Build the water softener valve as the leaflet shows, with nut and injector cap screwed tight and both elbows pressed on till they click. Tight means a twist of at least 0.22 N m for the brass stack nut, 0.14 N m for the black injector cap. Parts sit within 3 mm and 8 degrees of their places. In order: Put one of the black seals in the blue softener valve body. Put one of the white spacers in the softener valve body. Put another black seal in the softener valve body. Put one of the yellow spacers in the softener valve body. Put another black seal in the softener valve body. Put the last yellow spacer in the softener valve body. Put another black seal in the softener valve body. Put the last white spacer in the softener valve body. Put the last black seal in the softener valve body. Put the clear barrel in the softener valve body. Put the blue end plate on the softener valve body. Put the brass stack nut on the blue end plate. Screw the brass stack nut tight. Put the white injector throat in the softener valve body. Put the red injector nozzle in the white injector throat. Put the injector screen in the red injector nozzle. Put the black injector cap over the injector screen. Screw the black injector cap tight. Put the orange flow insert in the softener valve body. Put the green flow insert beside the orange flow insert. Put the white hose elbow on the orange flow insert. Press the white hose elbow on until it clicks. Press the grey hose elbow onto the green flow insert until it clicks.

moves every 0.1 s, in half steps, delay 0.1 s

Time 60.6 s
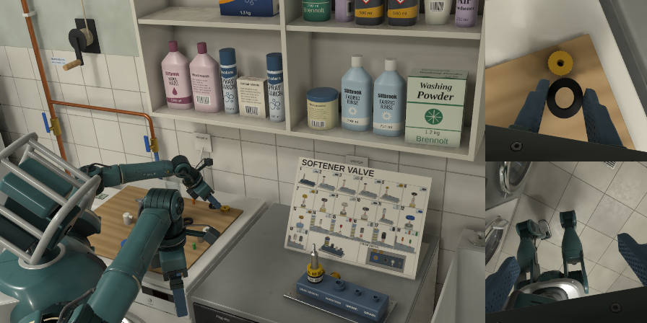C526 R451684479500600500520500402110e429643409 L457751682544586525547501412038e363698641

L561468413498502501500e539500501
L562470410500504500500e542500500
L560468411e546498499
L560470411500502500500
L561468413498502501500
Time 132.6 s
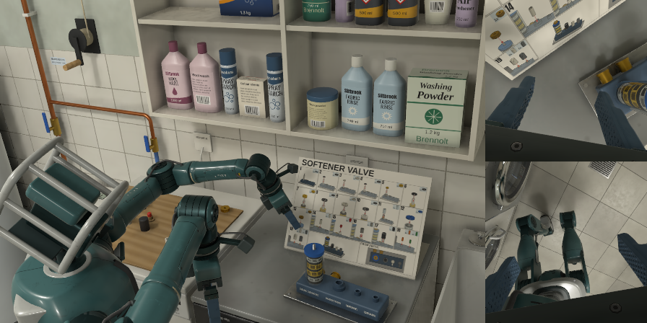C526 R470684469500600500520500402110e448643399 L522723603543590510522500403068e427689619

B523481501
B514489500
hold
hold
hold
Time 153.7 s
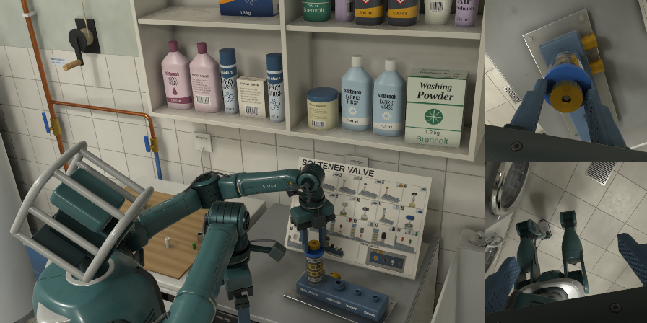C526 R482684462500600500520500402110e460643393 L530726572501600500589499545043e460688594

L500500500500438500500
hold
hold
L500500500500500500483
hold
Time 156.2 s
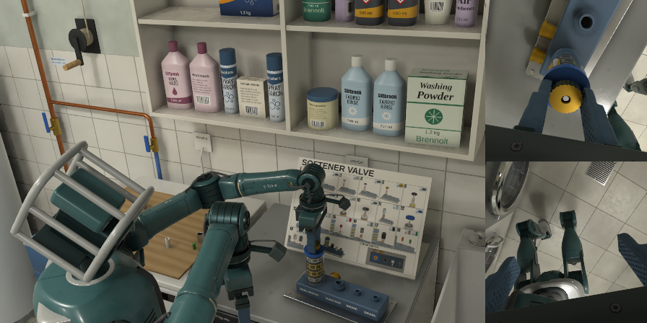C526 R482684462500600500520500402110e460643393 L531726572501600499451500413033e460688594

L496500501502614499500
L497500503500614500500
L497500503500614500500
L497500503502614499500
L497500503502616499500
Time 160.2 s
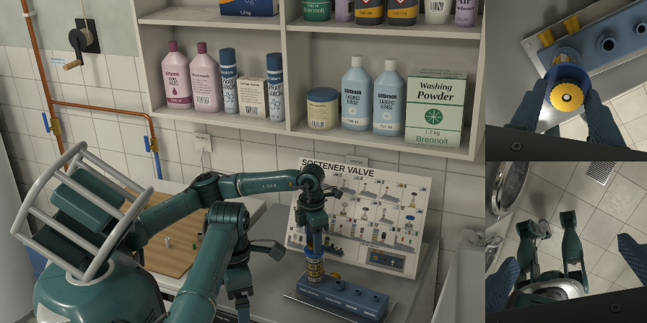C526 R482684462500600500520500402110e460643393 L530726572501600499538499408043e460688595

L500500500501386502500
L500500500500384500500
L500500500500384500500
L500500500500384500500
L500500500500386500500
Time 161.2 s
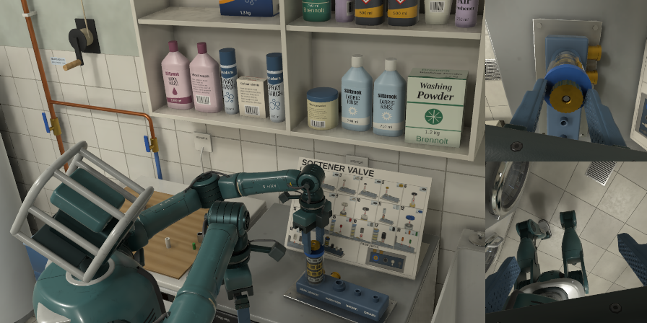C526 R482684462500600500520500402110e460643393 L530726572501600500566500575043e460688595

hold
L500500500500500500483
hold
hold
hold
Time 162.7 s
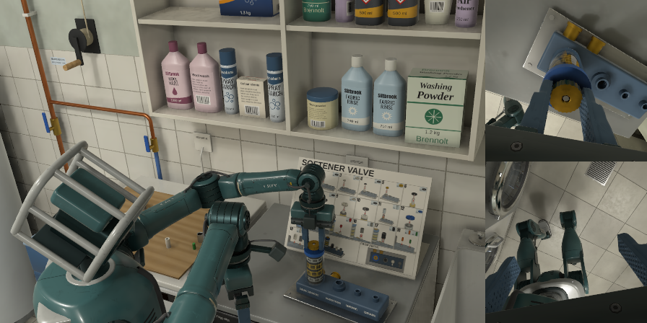C526 R482684462500600500520500402110e460643393 L530726572501600500591499458031e460688594

L497502499500616500500
L497502499500616500500
L496502499500616500500
L496502501500616500500
L496502501500616500500
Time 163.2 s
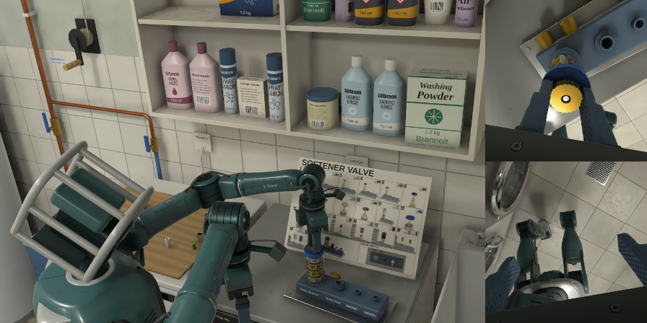C526 R482684462500600500520500402110e460643393 L531726572501600500511499401031e460688594

L496502501500614500500
L496502501500614500500
L496502501500614500500
L496502501500614500500
L497502503500616500500
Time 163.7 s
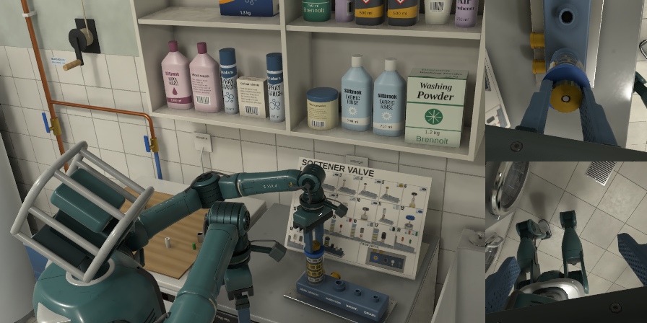C526 R482684462500600500520500402110e460643393 L530726572501600499420500440031e460688594

L497502503500616500500
L497502503500614500500
L499502503500614500500
L499502503500614500500
L499502503500614500500
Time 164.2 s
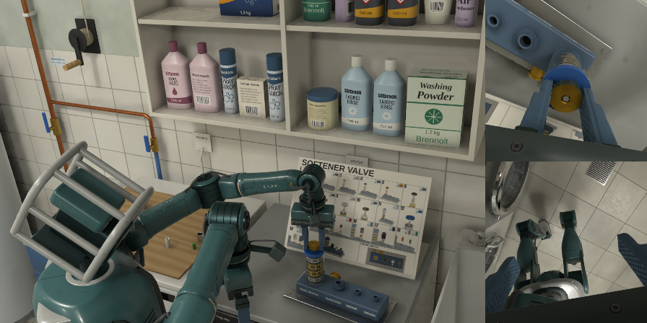C526 R482684462500600500520500402110e460643393 L530726572500600500407500537031e460688594

L499502503500616500500
L499502503499616498500
L499502503499616498500
L501502502500600500500
L500502500500560500500
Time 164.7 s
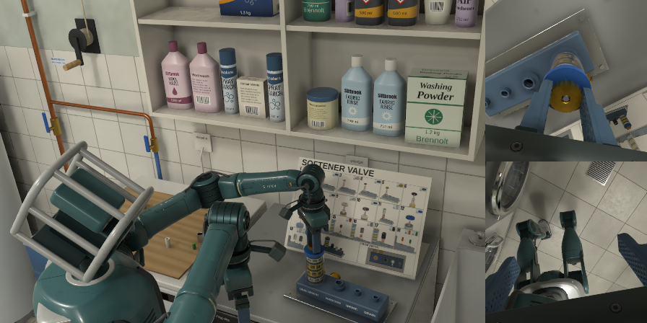C526 R482684462500600500520500402110e460643393 L530726572501600500484500599031e460688595

L500502500500522500500
hold
hold
L500502500500500500511
hold
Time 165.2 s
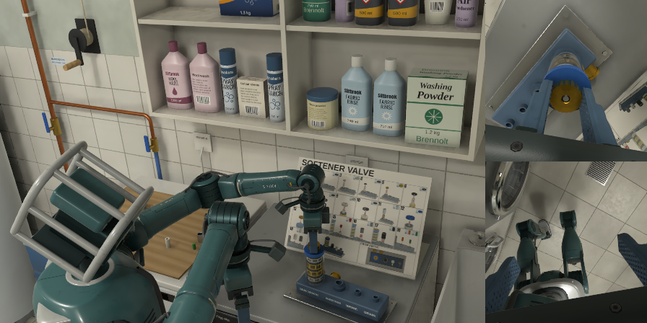C526 R482684462500600500520500402110e460643393 L530726572501600500511500599031e460688595

L500500500
hold
L500498500500486500500
L500498500500444500500
L500500500500406500500
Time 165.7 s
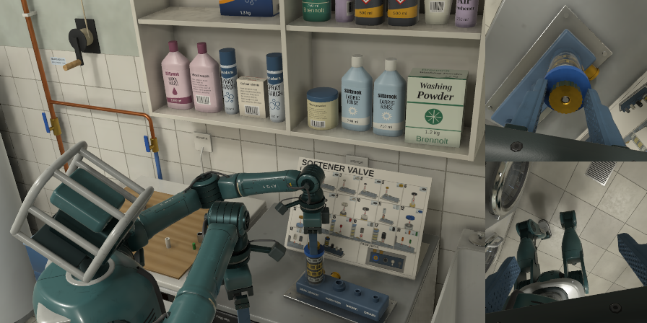C526 R482684462500600500520500402110e460643393 L530727572501600500508500600042e460688595

L500500500500388500500
L500500500500386500500
L500500500500386500500
L500500500500386500500e500494500
L500500500500384500500
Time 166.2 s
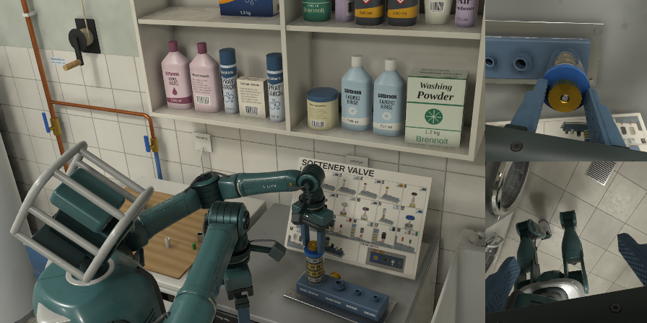C526 R482684462500600500520500402110e460643393 L530726572501600500425501566042e460688595

L500500500500384500500
L500502500500386500500
L500500500500384500500
L500500500500384500500
L500500500500386500500
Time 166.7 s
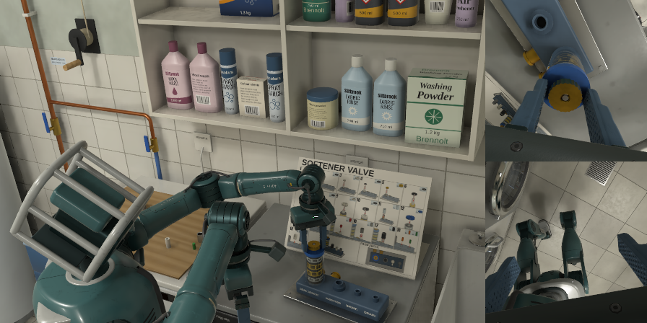C526 R482684462500600500520500402110e460643393 L530726572500600500405500469042e460688594

L500500500500384500500
L500500500500384500500
L500500500500386500500
L500500500502386499500
L500500500502386499500
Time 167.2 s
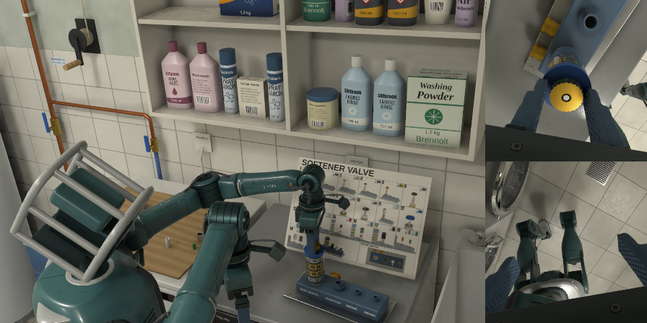C526 R482684462500600500520500402110e460643393 L530726572500600499477499403042e460688594

L500500500500384500500
L500500500500384500500
L500500500500386500500
L500500500500386500500
L500500500500384500500
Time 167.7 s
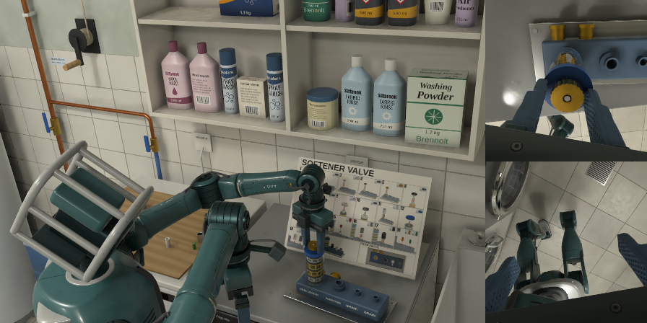C526 R482684462500600500520500402110e460643393 L530726572501600500572500430042e460688594

L500500500500384500500
L500500500500386500500
L500500500500386500500
L500500500500384500500
L500500500500384500500e500494500
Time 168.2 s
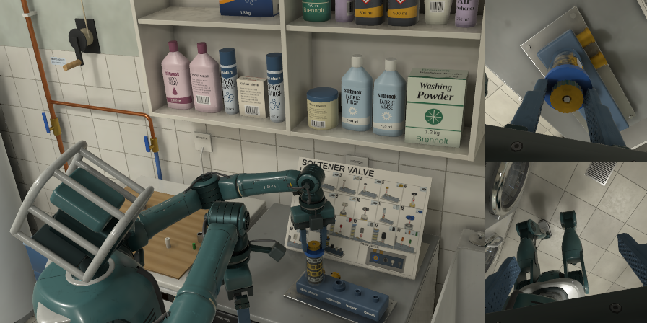C526 R482684462500600500520500402110e460643393 L530726572501600500597499525042e460689594

L500500500500398500500
L500500500500440500500
L500500500
hold
L500500500500500500484
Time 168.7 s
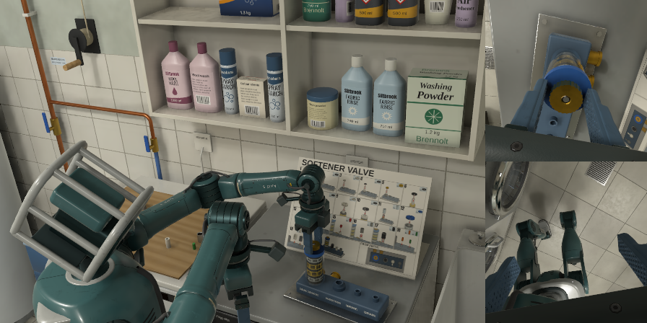C526 R482684462500600500520500402110e460643393 L530726572501600500559500581042e460688595

hold
hold
hold
L500500500500514500500
L500500500500556500500
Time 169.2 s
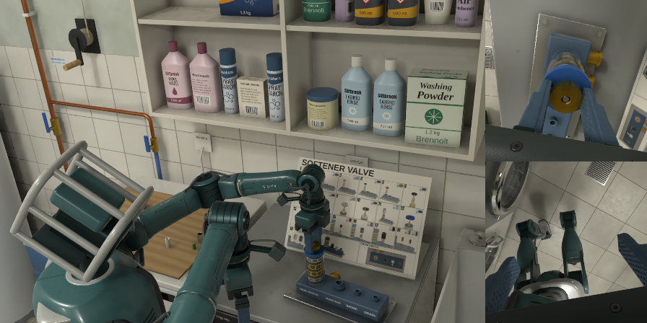C526 R482684462500600500520500402110e460643393 L530726572501600500559500581033e460688595

L500500500500594500490
L500500500500612500500
L499500498500616500500
L499500498500616500500
L497500499500616500500
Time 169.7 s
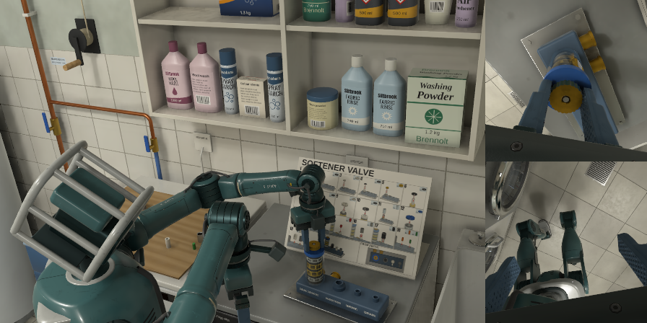C526 R482684462500600500520500402110e460643393 L530726572501600500598499518033e460688595

L497500499500614500500
L497500499500614500500
L497500499500616500500
L497500499500616500500
L497500499500616500500
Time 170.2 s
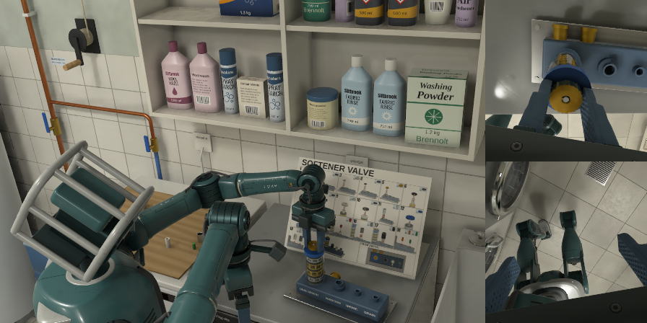C526 R482684462500600500520500402110e460643393 L531727572501600500566499425033e460688594

L496500499500616500500
L496500499500616500500
L496500501501616502500
L496500501501616502500
L496500501501614502500
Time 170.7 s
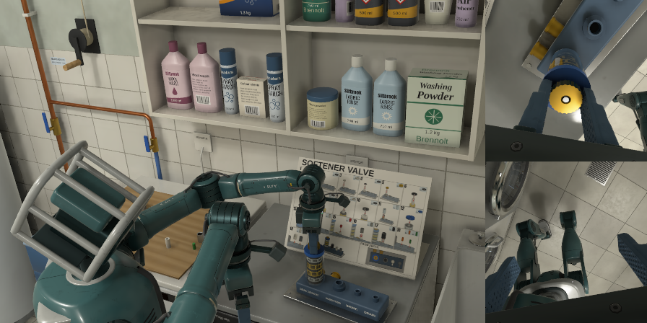C526 R482684462500600500520500402110e460643393 L531727572501600500469500405033e460688595

L496500501500614500500
L496500501500614500500
L497500503500614500500
L497500503502614499500
L497500503502616499500
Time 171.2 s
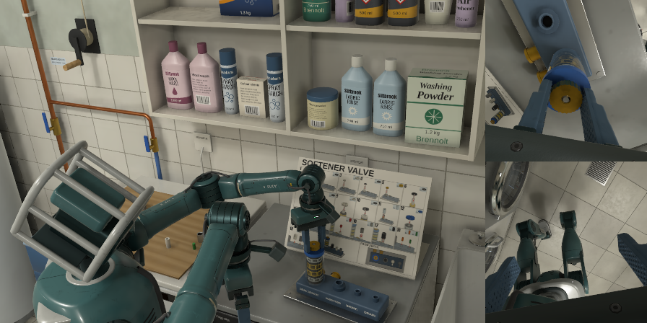C526 R482684462500600500520500402110e460643393 L530727572501600499403501477033e460688595

L499500503502616499500
L499500503502614499500
L499500503500614500500
L499500503500614500500
L499500503500616500500
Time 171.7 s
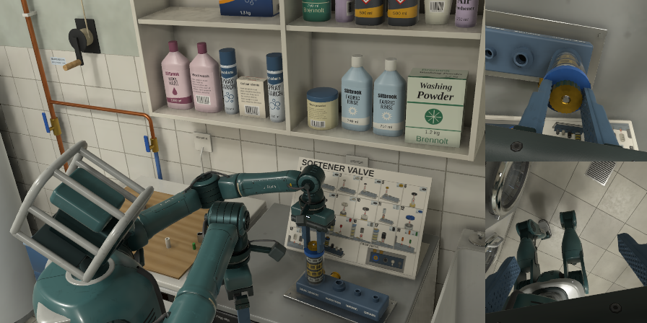C526 R482684462500600500520500402110e460643393 L530727572501600500430501571033e460688595

L499500503500616500500
L501500502500600500500
L501500502500560500500
L500500500500522500500
hold
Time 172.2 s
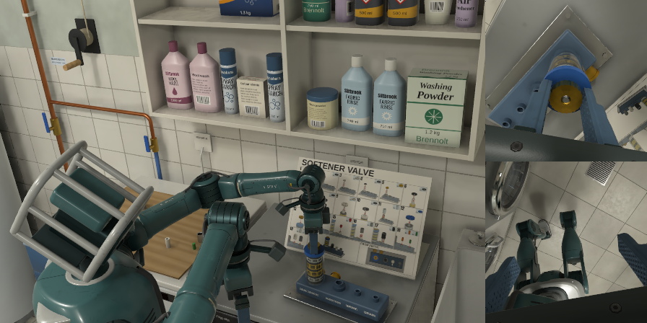C526 R482684462500600500520500402110e460643393 L530727572500600500509500600033e460688594

hold
L500500500500500500510
hold
hold
hold
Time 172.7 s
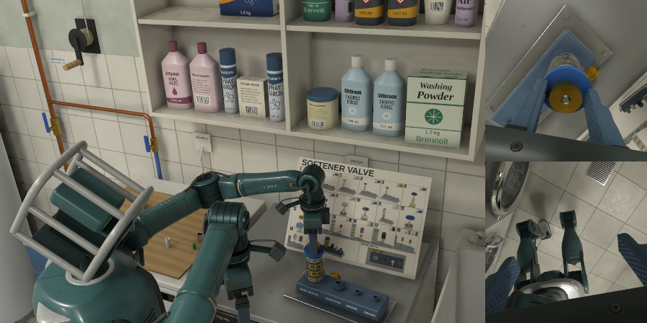C526 R482684462500600500520500402110e460643393 L530727572500600500511500599043e460688594

L500500500500486500500
L500500500500446500500
L500500500500408500500
L500500500500390500500
L500500500500386500500
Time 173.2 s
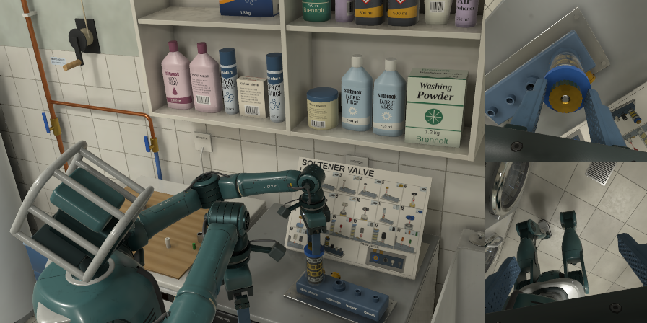C526 R482684462500600500520500402110e460643393 L530727572500600500477501597043e460688594

L500500500500386500500
L500500500500386500500
L500500500500386500500
L500500500500386500500
L500500500500386500500e500494500
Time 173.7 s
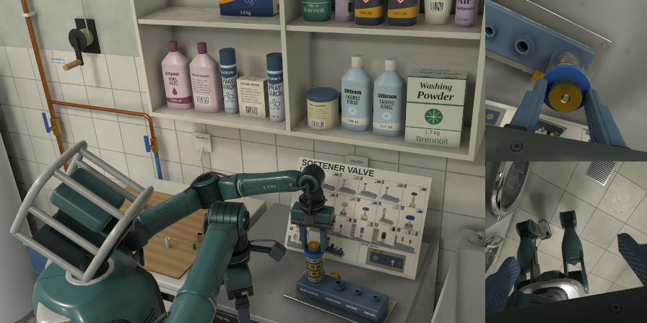C526 R482684462500600500520500402110e460643393 L530727572501600500405501531043e460689595

L500500500500386500500
L500500500500386500500
L500500500500386500500
L500500500500386500500
L500500500500386500500
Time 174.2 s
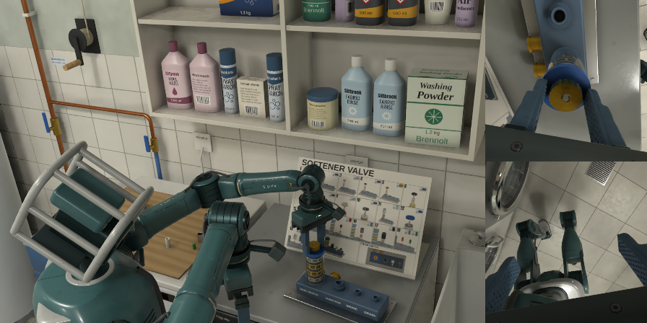C526 R482684462500600500520500402110e460643393 L530727572500600500424500435043e460688595

L500500500500388500500
L500500500500386500500
L500500500500386500500
L500500500500386500500
L500500500500386500500
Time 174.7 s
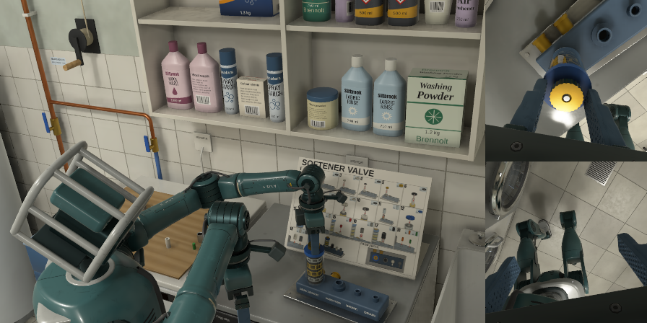C526 R482684462500600500520500402110e460643393 L530727572501600499515499401043e460688595

L500500500500400500500
L500500500500440500500
hold
hold
L500500500501500502483
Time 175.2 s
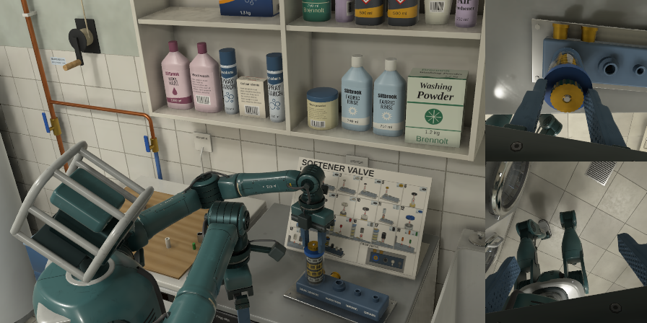C526 R482684462500600500520500402110e460643393 L530727572501600500574499432043e460688595

hold
hold
hold
L498500501500514500500
L498500501500552500500
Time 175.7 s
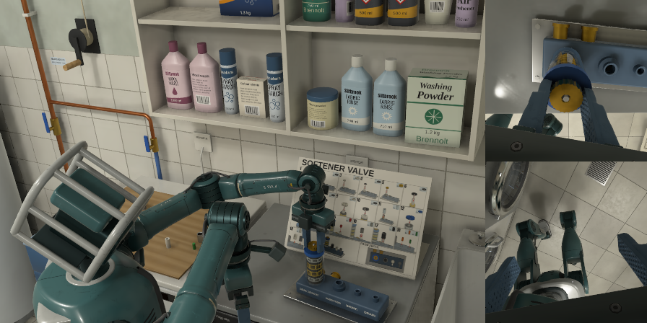C526 R482684462500600500520500402110e460643393 L530727572500600500574500432033e460688594

L498500501500590500490
L498500501500608500500
L498500501500610500500
L498500501500610500500
L498500501500606500500
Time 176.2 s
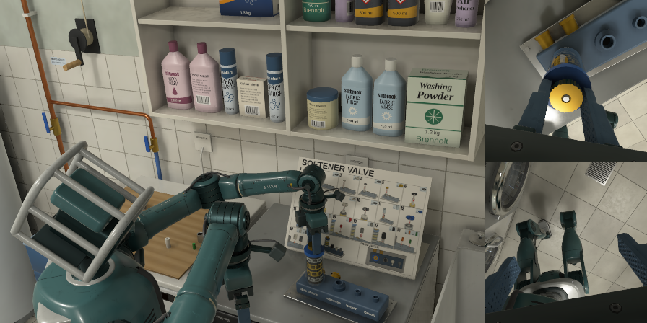C526 R482684462500600500520500402110e460643393 L530727572500600500511500401033e460688594

L498500501500588500500
L498500501500568500500
L498500501500560500500
L498500501500560500500
L498500501500560500500
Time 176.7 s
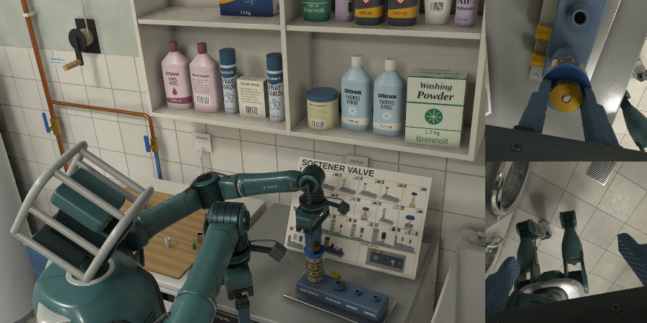C526 R482684462500600500520500402110e460643393 L530727572501600500441500419033e460688594

L498500501500558500500
L498500501500558500500
L498500501500560500500
L498500501500560500500
L498500501500558500500
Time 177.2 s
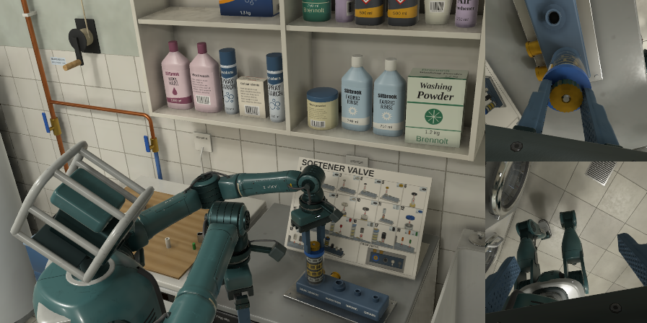C526 R482684462500600500520500402110e460643393 L530727572501600500409501459033e460688594

L498500501500558500500
L498500501500556500500
L500500500500482500500
hold
hold
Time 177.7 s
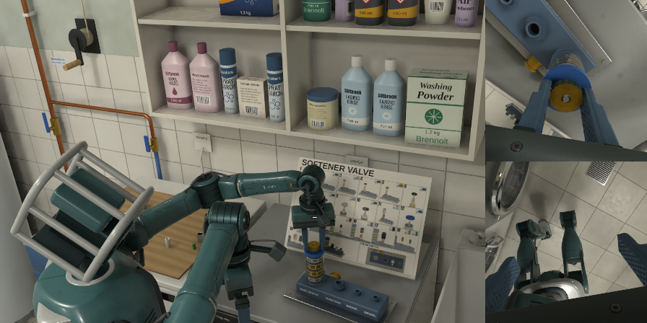C526 R482684462500600500520500402110e460643393 L530727572501600500400501491033e460688594

hold
hold
L500500500500506500500
L500500500500514500500
hold
L500500500500506500500
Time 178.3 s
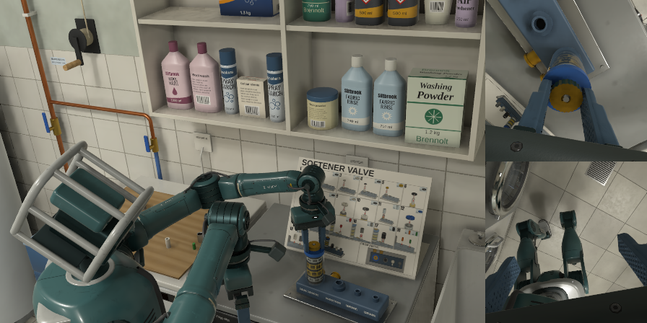C526 R482684462500600500520500402110e460643393 L530727572501600500401501484033e460688594

hold
hold
L500500500500530500500
L500500500500554500500
L500500500500544500500
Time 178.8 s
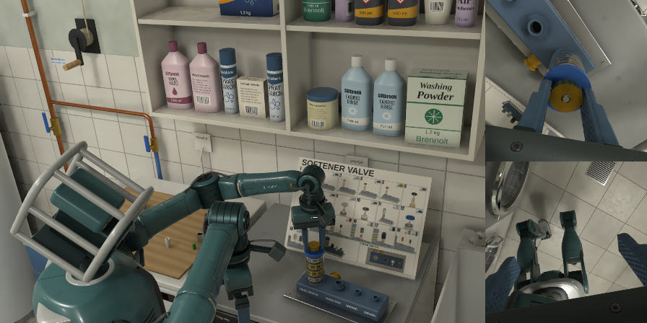C526 R482684462500600500520500402110e460643393 L530727572501600500400501499033e460688594

hold
hold
hold
L500500500500502500510
hold
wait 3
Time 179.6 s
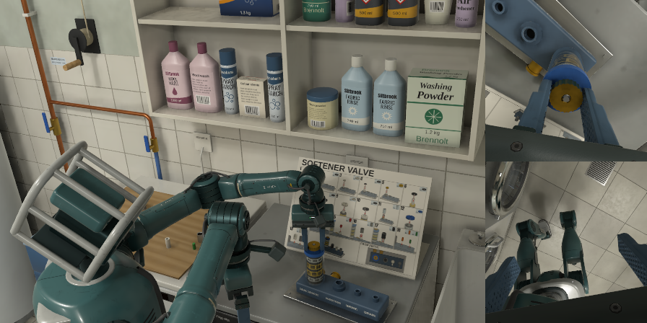C526 R482684462500600500520500402110e460643393 L530727572501600500401501512035e460688594

hold
hold
hold
L494490532500496500500
L489482565498492501497
L470480589496486499500
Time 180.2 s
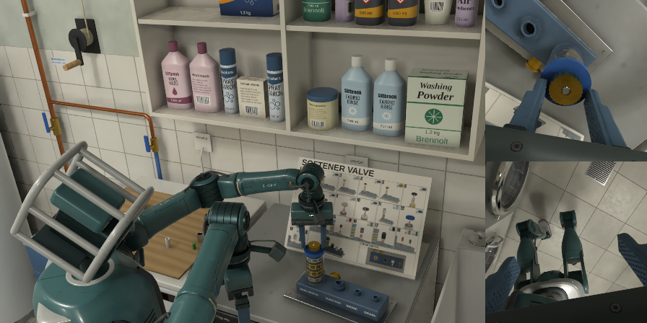C526 R482684462500600500520500402110e460643393 L530726576501600500401501511043e459688595

L450488592496480499500
L429498588496474499500
L418506580494470500500
L411512572492468501500
L406514565492466501500
